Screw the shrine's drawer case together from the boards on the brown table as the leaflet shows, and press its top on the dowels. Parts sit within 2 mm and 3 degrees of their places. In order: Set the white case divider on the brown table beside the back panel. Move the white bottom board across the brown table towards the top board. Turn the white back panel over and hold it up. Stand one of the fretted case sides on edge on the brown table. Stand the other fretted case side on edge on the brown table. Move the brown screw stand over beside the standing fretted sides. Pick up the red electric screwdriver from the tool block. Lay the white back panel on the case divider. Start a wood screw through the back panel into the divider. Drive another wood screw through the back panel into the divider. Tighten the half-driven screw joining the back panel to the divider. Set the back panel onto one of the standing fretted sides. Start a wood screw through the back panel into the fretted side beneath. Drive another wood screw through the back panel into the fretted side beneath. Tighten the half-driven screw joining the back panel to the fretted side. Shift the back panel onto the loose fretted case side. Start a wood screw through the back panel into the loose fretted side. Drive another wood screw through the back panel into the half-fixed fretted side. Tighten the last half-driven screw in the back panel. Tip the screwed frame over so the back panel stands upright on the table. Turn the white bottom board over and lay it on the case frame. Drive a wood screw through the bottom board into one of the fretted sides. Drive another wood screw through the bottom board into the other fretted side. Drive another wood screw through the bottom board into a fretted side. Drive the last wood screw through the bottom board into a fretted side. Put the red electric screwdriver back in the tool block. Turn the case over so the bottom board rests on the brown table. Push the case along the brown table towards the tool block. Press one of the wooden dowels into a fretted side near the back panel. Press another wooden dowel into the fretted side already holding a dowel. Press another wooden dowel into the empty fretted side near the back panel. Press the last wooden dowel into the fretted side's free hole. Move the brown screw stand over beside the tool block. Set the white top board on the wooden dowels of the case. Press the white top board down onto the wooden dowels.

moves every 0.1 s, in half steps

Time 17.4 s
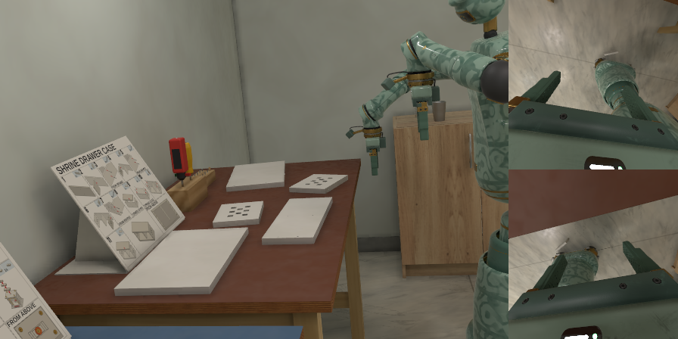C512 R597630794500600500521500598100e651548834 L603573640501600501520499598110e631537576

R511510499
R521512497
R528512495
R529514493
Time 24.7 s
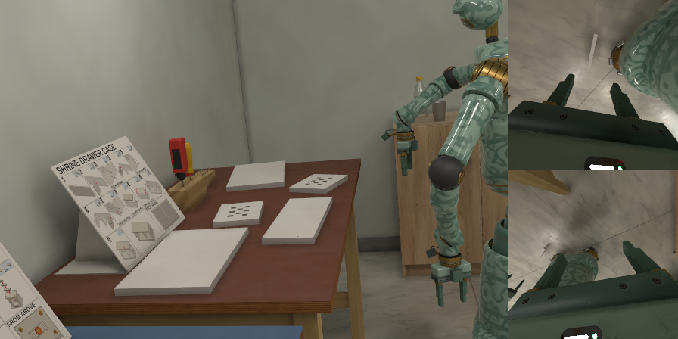C512 R636645841500600499540500591100e696562871 L632718691500600500598500522065e621604652

R500552500e496560507 L501552498e511556493
R501550498e498558509 L501550498500500500500e508554494
R501544498e498554509 L500544500e504548493
R500542500e498550509 L500540500e504546493
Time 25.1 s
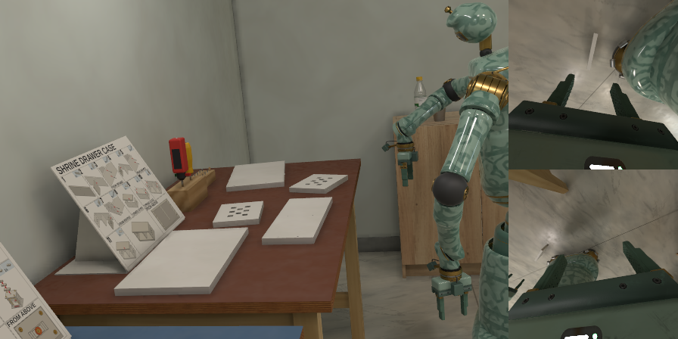C512 R636657841501600499540501591100e695574873 L632730691501600499598499522065e622615651

R500538500e498548509 L499538502e501544493
R500540500e498550509 L503540500e502546494
R500544500e496550507 L503542500e504548495
R503542500e496550507 L500542500500500500500e502546494
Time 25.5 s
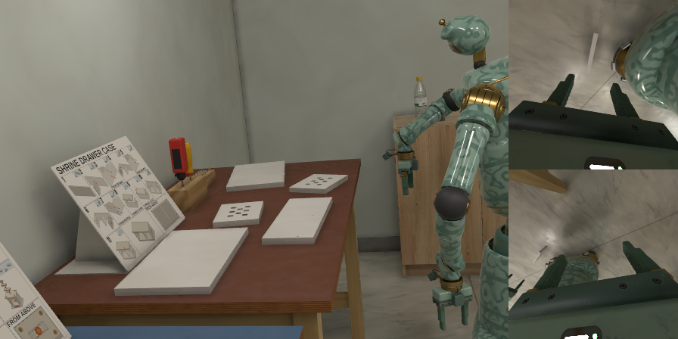C512 R636666842501600499540501591100e695584875 L632739691501600499598499522065e623625649

R501538498e497548510 L500538500e500544494
R501540498e495550509 L500540500e500544494
R500544500e495552509 L500544500e503546497
R500542500e496550507 L500542500e504546495
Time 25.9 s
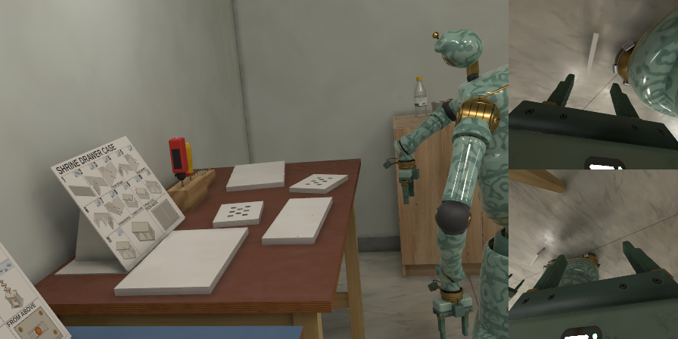C512 R636675841501600499541501591100e694595877 L632748691501600499597499522065e623635648

R501540498e496550507 L500540500e502544494
R502540501e498550509 L499540502e501544496
R502542501e496550507 L500542500e501546496
R500542500e495552509 L500542500e503546497
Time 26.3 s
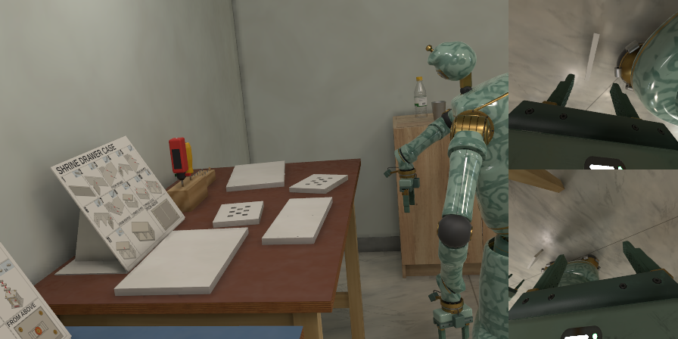C512 R637684842501600499541501591100e694605879 L632757691501600499597499522065e623644648

R498542499e496552507 L499542502e504546495
R500540500e496552507 L499542502e504544495
R501540498e496552507 L500542500e505544497
R501542498e498552506 L497542500e508544496
